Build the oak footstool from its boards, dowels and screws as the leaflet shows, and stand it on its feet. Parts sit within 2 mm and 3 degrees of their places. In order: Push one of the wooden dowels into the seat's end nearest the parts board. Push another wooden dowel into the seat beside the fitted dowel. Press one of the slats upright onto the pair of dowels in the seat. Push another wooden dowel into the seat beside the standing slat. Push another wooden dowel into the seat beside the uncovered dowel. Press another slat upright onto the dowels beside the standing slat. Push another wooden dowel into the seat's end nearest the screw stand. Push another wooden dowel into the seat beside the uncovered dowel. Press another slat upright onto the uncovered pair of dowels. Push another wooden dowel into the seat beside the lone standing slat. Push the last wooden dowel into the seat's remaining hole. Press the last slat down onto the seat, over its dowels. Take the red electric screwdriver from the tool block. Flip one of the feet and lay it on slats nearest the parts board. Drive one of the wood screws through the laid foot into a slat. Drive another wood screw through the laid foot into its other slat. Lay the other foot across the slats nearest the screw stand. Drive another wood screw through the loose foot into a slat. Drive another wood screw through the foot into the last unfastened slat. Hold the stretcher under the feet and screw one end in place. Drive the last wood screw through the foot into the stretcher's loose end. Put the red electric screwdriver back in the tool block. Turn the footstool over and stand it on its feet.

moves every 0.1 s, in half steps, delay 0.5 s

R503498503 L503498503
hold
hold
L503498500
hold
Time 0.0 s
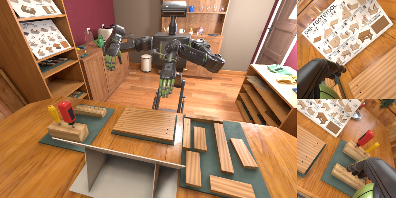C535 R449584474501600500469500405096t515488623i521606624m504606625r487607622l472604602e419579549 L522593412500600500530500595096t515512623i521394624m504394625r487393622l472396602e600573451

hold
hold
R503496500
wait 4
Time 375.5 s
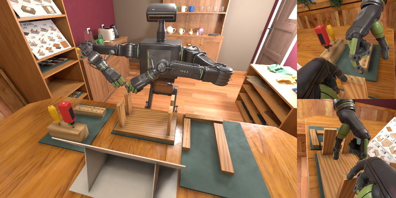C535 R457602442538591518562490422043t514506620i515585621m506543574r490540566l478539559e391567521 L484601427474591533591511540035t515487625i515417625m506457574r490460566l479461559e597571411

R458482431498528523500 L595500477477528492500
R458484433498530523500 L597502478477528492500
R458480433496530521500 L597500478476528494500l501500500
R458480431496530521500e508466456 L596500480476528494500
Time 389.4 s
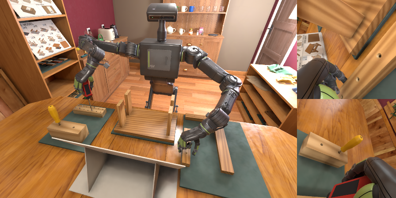C535 R409604428485598509438498422036t514520624i521572625m504572625r488571621l473586610e393555510 L547646355491595469597500474032t515485624i515421626m506456574r490459564l478460557e615593422

R501450501e504478501 L506500514
R501452501
R503466503
hold
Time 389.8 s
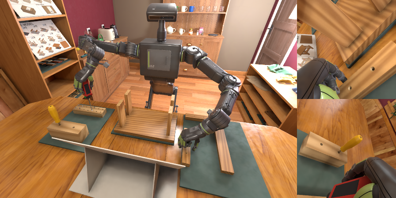C535 R409601428485598510438498422036t514520624i521571625m504572625r488572622l473586610e393554510 L549646361496599487597500474032t515485624i515421626m506456574r490460566l479460559e613592421

hold
hold
L501498501501500501500t500495500i500505500
Rt503531491
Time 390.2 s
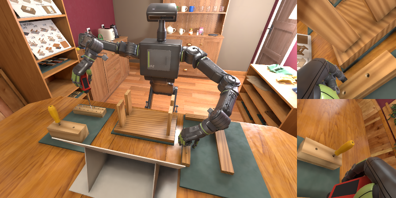C535 R409591428485598510438498422036t514520624i521571625m504572625r488572622l473586610e394551510 L549647364498600493596500474032t515485624i515421626m506456574r490460566l478461559e612592420

Lt500495500i500506500
Lt500496500i500506500
Lt500496500i500506500
Lt500496500i500502500
Lt500495500
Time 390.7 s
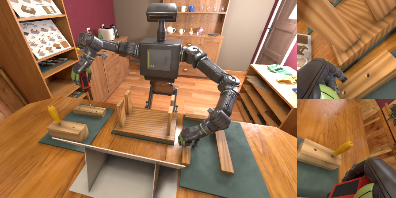C535 R409591428485598510438498422036t514520624i521571625m504572625r488572622l473586610e394551510 L550647364498600494597501474029t515484624i515423626m506456574r490460566l478461559e612592420

Lt500495500
Lt500499499i500503499
Lt501494498i501508498m500500499r500500499
Lt501489497i502513497m500500497r500500497l501499498
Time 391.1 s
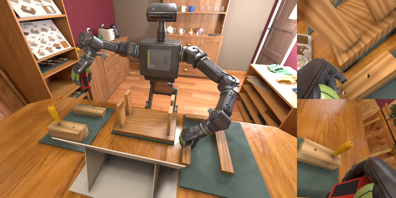C535 R409591428485598510438498422036t515520624i521572625m504572625r488571622l473586610e394551510 L549647364498600494596501474022t515480625i515429626m506456574r490460566l478461559e612592420

Lt501486497i502514497
L501486501m500500497r500500497l501499497e501488499
L503462503m500500497r500500497
L504438504m500500497r500500497l500500498
L507424510m500500497r500500497l500500498
L513414518
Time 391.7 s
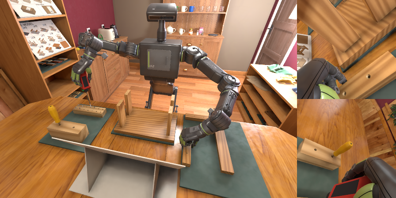C535 R409591428485598510438498422036t515520624i521572625m504572625r488571622l473586610e394551510 L549647364498600494596501474018t515477624i515431625m507456572r490460564l479460558e612592420

L524410528m500500497r500499497l500499498
L529406533e537458516
L531406534500498500500m500500497r500499498l500499498
L528408537
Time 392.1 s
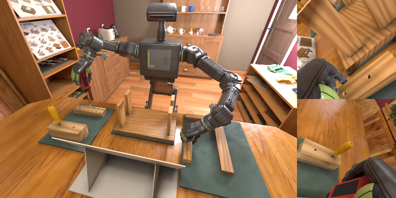C535 R409591428485598510438498422036t515520624i521572625m504572625r488571622l473586610e394550510 L550636365498600494596501474018t515477624i515431625m507456568r490460561l479460555e614587420

L521406542m500499498r499499499l500499498
L503416549501500499500
L477432560
L450458565r500499499
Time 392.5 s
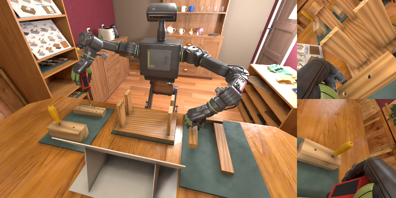C535 R409591428485598510438498422036t515520624i521572625m504572625r488571622l473586610e394551510 L556616371498600493597501474018t515477624i515431625m507456565r490459558l478459553e623579424

L430480566500498500500e493490493
L424498560e483494486
L425506553e478498482
L435516543501500501500
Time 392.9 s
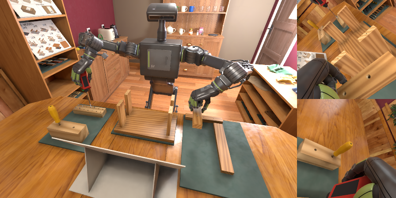C535 R409591428485598510438498422036t515520624i521572625m504572625r488571622l473586610e394550510 L556599382498600493597500475019t515477624i515431625m507455563r490458557l478458551e628573427

L447522527
L467518515
L488508507
hold
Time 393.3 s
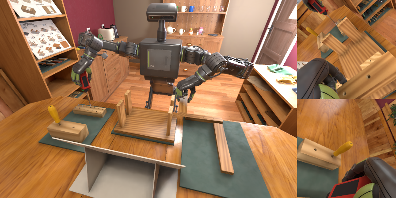C535 R409591428485598510438498422036t515520624i521572625m504572625r488571622l473586610e394550510 L540597395499600493597499476019t515477624i515431625m507455563r490458556l478458551e624572425

hold
hold
hold
hold
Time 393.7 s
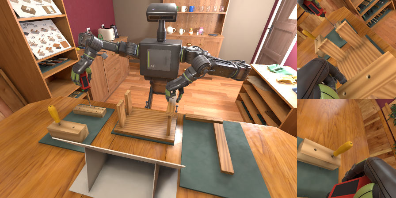C535 R409591428485598510438498422036t515520624i521572625m504572625r488571622l473586610e394551510 L532601399499600494597500476019t515477624i515431625m507455563r490458556l478458551e621573422

L503496500
Lt502487497r500499500
Rt503531490
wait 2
L500500503499500501500
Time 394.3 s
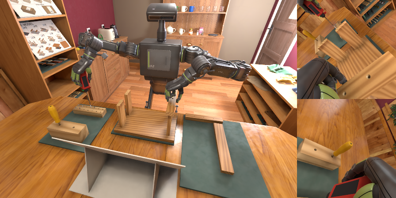C535 R409591428485598510438498422036t515520624i521572625m504572625r488571622l473586610e394551510 L532601398498600494597500476019t515477624i515431625m507455563r490458556l478458551e621573422

L499504504496498502500
L500504503
L501502501
L501502501
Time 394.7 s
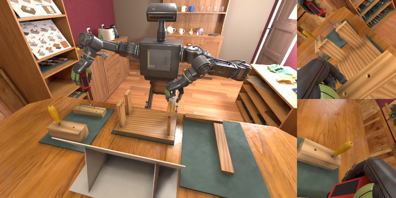C535 R409591428485598510438498422036t516520624i521572625m504571625r488571621l473586610e394551510 L532601398498600494597500476019t516477624i515431625m507455563r490457556l478458551e621573422

hold
hold
L501496501
L501494501
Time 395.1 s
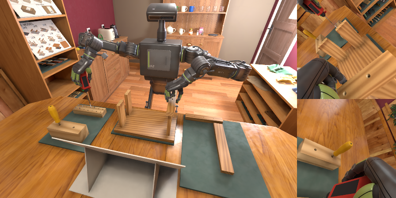C535 R409591428485598510438498422036t516521624i521572625m504571625r488571621l473586610e394551510 L532602398498600492597500476019t516477624i515431625m507455563r490457556l478458551e621574423

L500494503501502501500
hold
L501498501500502500500
L503500503
L503502503
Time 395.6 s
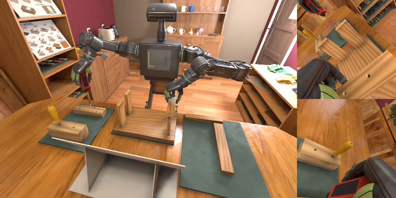C535 R409591428485598510438498422036t516521624i521572625m504571625r488571621l473586610e394551510 L531602398498600492597500476019t516477624i515431625m507455563r490457556l478458551e621574423

L501502501
L501500501
hold
hold
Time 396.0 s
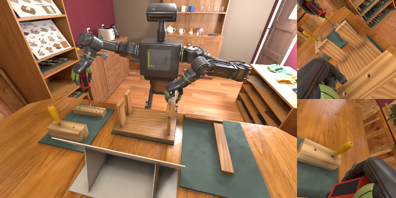C535 R409591428485598510438498422036t516521624i521572625m504571625r488571621l473586610e394551510 L531602398497600493597501475019t516477624i515431625m507455563r490457556l478458551e621574422

hold
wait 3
Rt501531491
hold
hold
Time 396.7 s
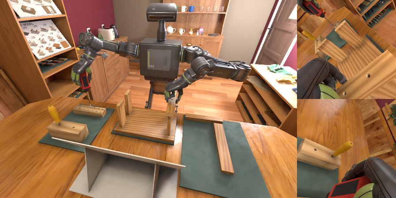C535 R409591428485598510438498422036t516521624i521572625m504571625r488571621l473586610e394551510 L531603399497600493597501475019t516477624i515431625m507455563r490457556l478458551e621574422

R517468497500494500500 Lt500490498i501510498
R534440490500490500500 L501502501t500496499i500504499
R548420487500488500500 Lt500501500i500499500
R552412486500486500500 L503498503t500503500i500497500
R553410484500484500500e525446474 L503490503t500504500i500495500
R555408485500484500500e529442475 L503474503t500506500i500493500m500501504r500500503l500501501
R559410484500484500500e532444472 L509450503499496501500t500503500m500500506r500500504l501502505
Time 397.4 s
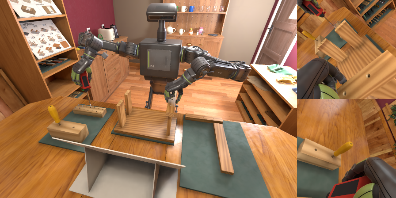C535 R411587427485598509440498420036t516521624i521572625m504572625r488571621l473586610e395548508 L531603399498600493597500475019t516477624i515431625m507455563r490457556l478458551e621574422

R562416484500484500500e534450469 L516436504499490501500i500497500m500500506r500504505l500502504
R571426479499482501500e538452465 L536454506500478500500t499500500m500500506r500502505l501501506
R580442476500482500500e543454460 L554482510499468499500m500501505r500500503
R591458473500480500500e544460456 L563496509499464499500r500499503l501501504
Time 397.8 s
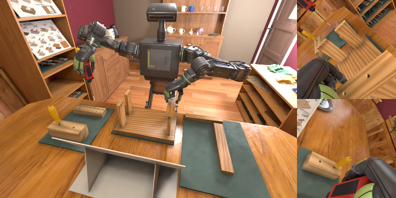C535 R422569423485599508449499414036t516521624i521572625m504572625r488571621l473586610e400536502 L531602399498600493597500475025t516481624i515427625m507455563r490457556l478458551e621573422

R598474471500480500500e545466455 L564500511499464499500r500500502l500500502
R598488468500482500500e548472452 L563500509499464499500m500500501l500500501
R597496470499482499500e549476450 L561500511499464499500r500501501
R595498471499482499500e549480453 L558510511499464499500
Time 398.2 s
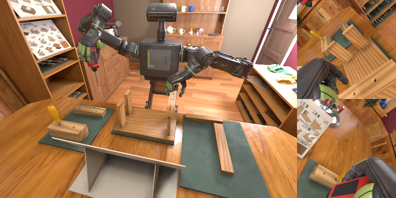C535 R436553419484599505460498408036t516521624i521572625m504572625r488571621l473586610e408526495 L537592399498600492599501487029t515483624i515422625m507456571r490460563l479460557e627569427

R597498470499482499500e555480450 L558520511499462499500
R597498470500482500500e558484450 L561530511499462499500
R597498470500480500500e561488453 L561536511499464499500
R597498470499480499500e564492455 L560540512499464499500
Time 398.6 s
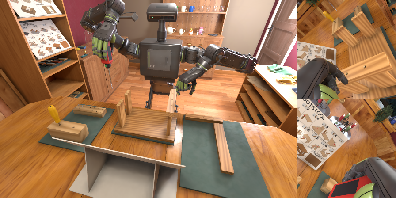C535 R458548412483598504474499403036t516521624i521572625m504572625r488571621l473586610e419519484 L551592401501600491599500514029t515484624i515422625m507457574r490459565l479461560e639569439

R595498471499482499500e566496455 L558540511499464499500
R594498470499482499500e571498457 L558540511499464499500
R595498469499482499500e574500459 L558540511499462499500
R597496470497482500500e577504462 L558540511499462499500
